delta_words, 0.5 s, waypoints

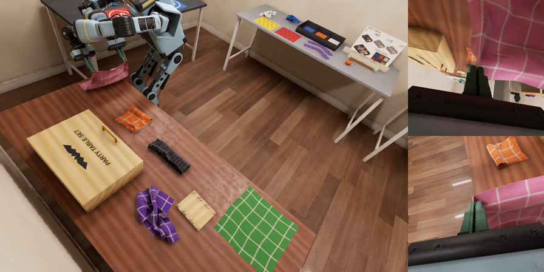R -342 833 1215, 55 67 -50, -67 0 -74, 2. L -478 830 1062, 55 67 -50, 67 1 74, 2. Base. Camera 1005, 15 76 63, 98 -19 0

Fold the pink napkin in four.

R right 18 down 26 near 16 tipleft 1 close 1 L right 19 down 26 near 15 tipaway 0 close 2 B500500500
